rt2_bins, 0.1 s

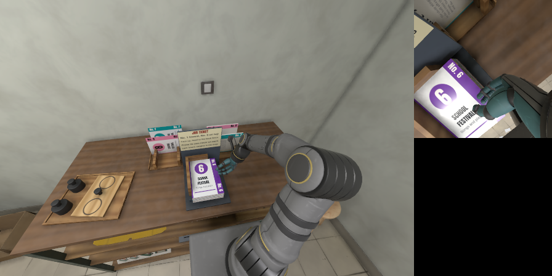R 405 19 121, 0 87 -49, 0 -49 -87, 13, tips 13 27 104, 17 52 105, 3 52 106. Base. Camera 22 144 695, 73 -13 -67, -17 -99 0

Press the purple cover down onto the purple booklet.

0 129 141 127 114 129 128 213 128 128 128 128 128 128 128 128 128 128 128 128
